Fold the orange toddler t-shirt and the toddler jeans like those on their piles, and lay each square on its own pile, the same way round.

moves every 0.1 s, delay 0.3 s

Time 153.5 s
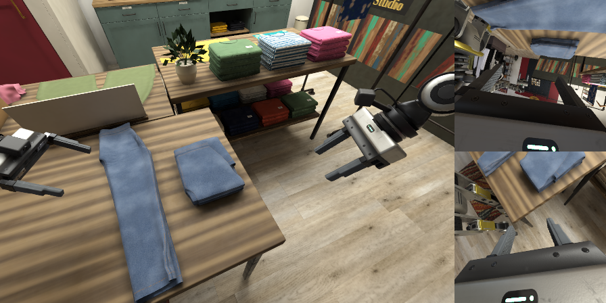C548 R556584316442582500500500600066e627536256 L415586314588547500500500600110e373533248 E500549

B500500564
B500500557
L501500500 B500500548
R501500499 B500500539
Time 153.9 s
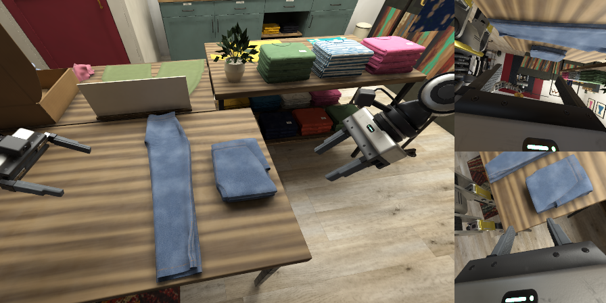C548 R556583316442582500500500600066e627536256 L415586314588547500500500600110e373533248 E500549

B500500529
L501500500 B500500518
L501500501
R501500500 L501500501
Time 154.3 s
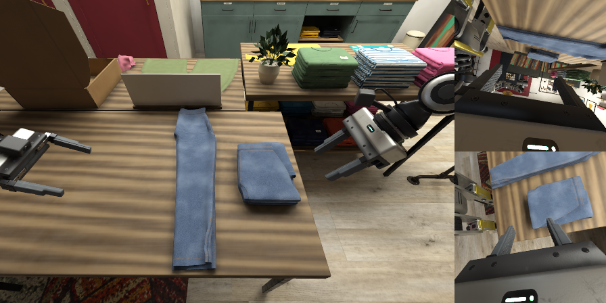C548 R556583316443582500500500600066e628536256 L415586314588547500500500600110e373533248 E500549

hold
hold
hold
R491501499
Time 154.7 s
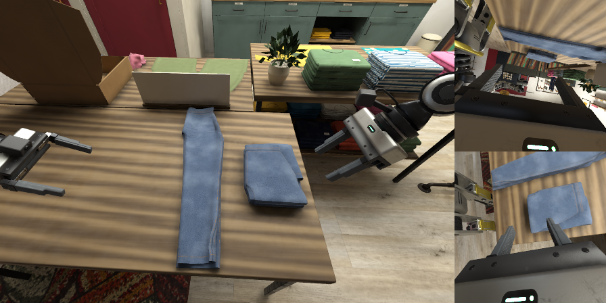C548 R556583316442582500500500600066e628536255 L415586315588547500500500600110e373533248 E500549

R481502498
R474503498500501499500
R471504498
R468505497500501499500
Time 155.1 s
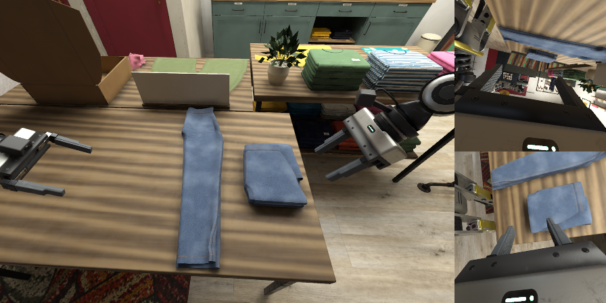C548 R555584316442582500500500600066e627536256 L415586315588547500500500600110e373533248 E500549

R465506497500501499500
R462508497500501498500
R461510497
R460512497500501499500
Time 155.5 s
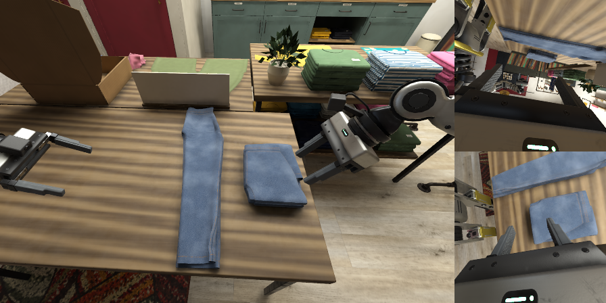C548 R545585315443582501501500600066e624540263 L415586315588547500500500600110e373533248 E500549

R459514497500501499500e477511528
R458516497500501498500
R459517497500502498500
R460518497
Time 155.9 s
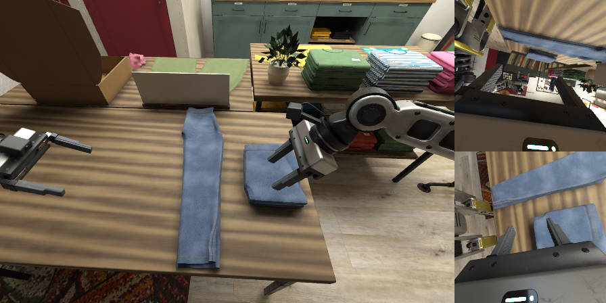C548 R526590313445584501502500600066e617546274 L415586315588547500500500600110e373533248 E500549

R461519498500501499500
R460521498500501499500
R460524498500501499500
R460527499500500499500
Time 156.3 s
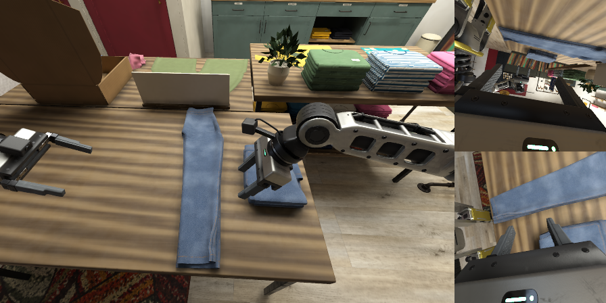C548 R508597312448585502504500600066e604552286 L415586315588547500500500600110e373533248 E500549

R461530499501500499500
R467531499
R475529499
R485526500500500500500e483510500
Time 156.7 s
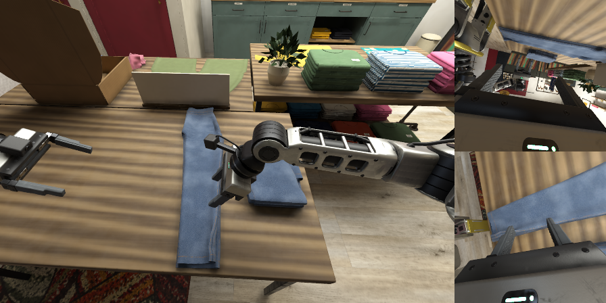C548 R490608312449586502505501600066e588560293 L415586315588547500500500600110e373533248 E500549

R493523500
R497520501
R498518500
R499515499
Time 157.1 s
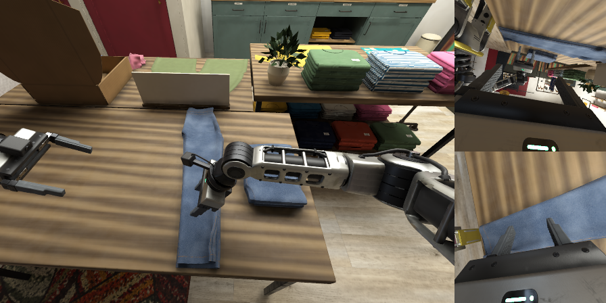C548 R479619311450586502505500600066e576566294 L415586315588547500500500600110e373533248 E500549

R500512500
R500510500
R500509500
hold
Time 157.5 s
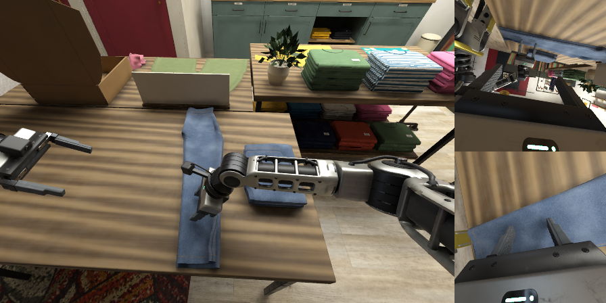C548 R478628311450586502505500600066e574569293 L415586315588547500500500600110e373533248 E500549

R501503500500500499500
hold
hold
R501503500500500500497
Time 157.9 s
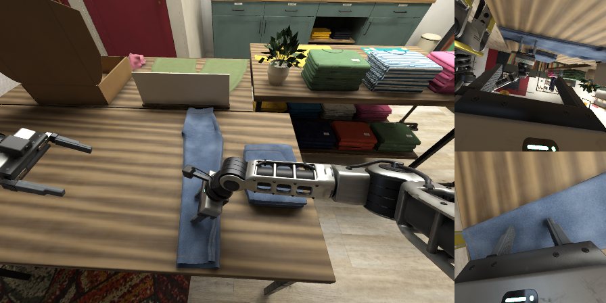C548 R477631311449586503505500600066e574571292 L415586315588547500500500600110e373533248 E500549

R500503500500500500496
hold
R501503500499500499497
hold
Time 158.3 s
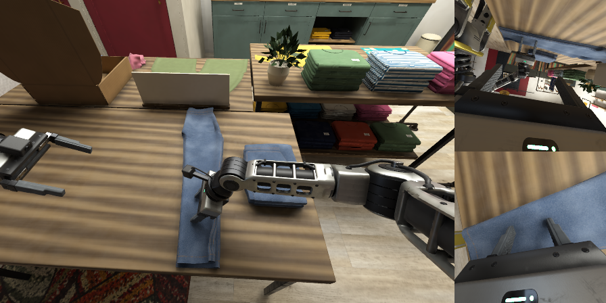C548 R477631311450586503505500600063e574571292 L415586315588547500500500600110e373533248 E500549

R501503500500500499497
hold
R501503499500500499497
hold
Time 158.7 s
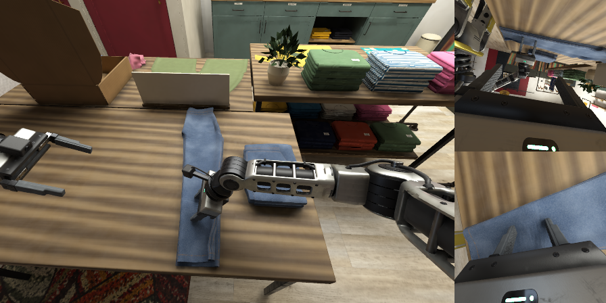C548 R477631311450586502505500600059e574571292 L415586315588547500500500600110e373533248 E500549

R501503500500500500497
hold
R501503500499500499497
hold
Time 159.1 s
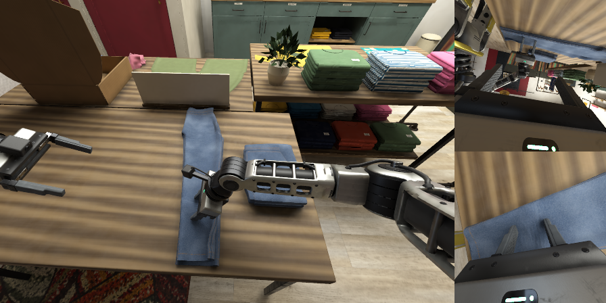C548 R477631311450587503505500600054e574571292 L415586315588547500500500600110e373533248 E500549

R501503500500500499497
hold
R501503499500500500497
hold
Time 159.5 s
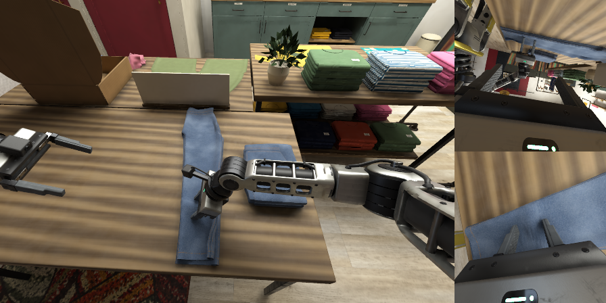C548 R477631311450586502505500600049e574571292 L415586315588547500500500600110e373533248 E500549

R501503500499501499497
hold
R501503500500500499497
hold
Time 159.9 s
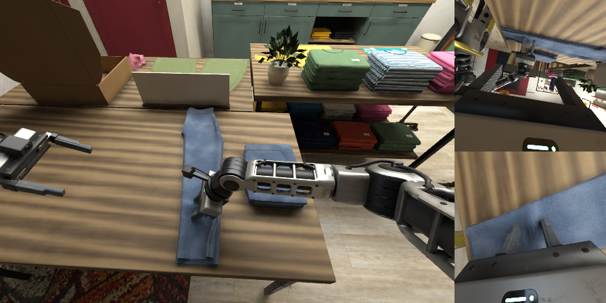C548 R477631311449586503505500600043e574571292 L415586315588547500500500600110e373533248 E500549

R501503500500500500497
hold
R501503500500500499497
hold
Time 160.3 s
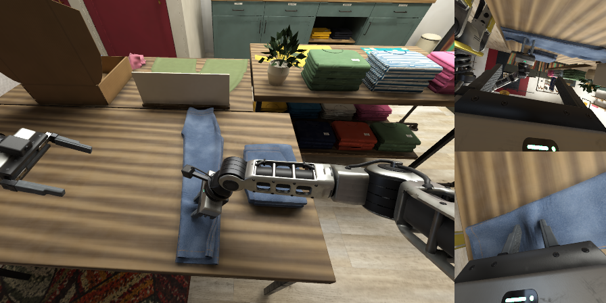C548 R477631311450586503505500600038e574571292 L415586315588547500500500600110e373533248 E500549

R501503500500500499497
hold
R501503500499500500497
hold
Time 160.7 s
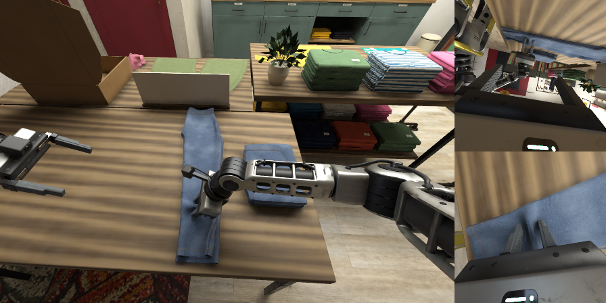C548 R477631311450586503505500600033e574571292 L415586315588547500500500600110e373533248 E500549

R502503499500500499497
hold
R501503500500500499497
hold
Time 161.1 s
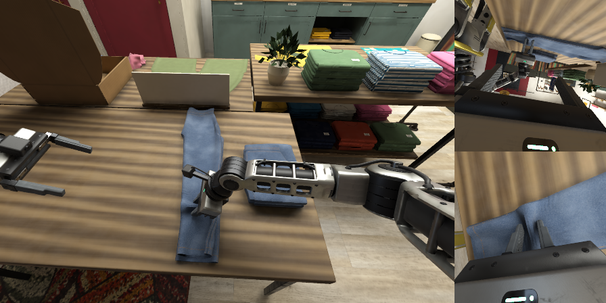C548 R477631311449586502505500600028e574571292 L415586315588547500500500600110e373533248 E500549

R501503500499500500497
hold
R501503500500500499497
hold
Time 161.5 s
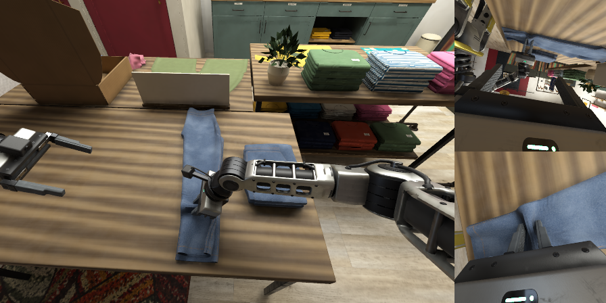C548 R477631311450586503505500600023e574571292 L415586315588547500500500600110e373533248 E500549

R501503500500500499497
hold
R501503499499500500497
hold
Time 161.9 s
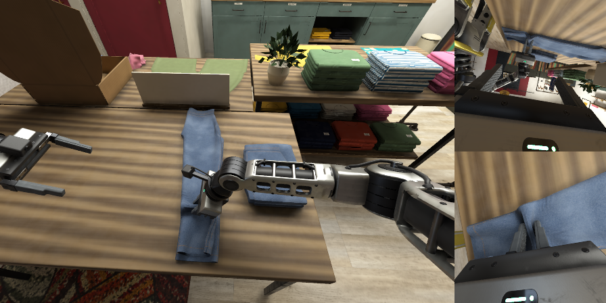C548 R477631311450586503505500600018e574571292 L415586315588547500500500600110e373533248 E500549

R501503499500501499500
hold
hold
hold
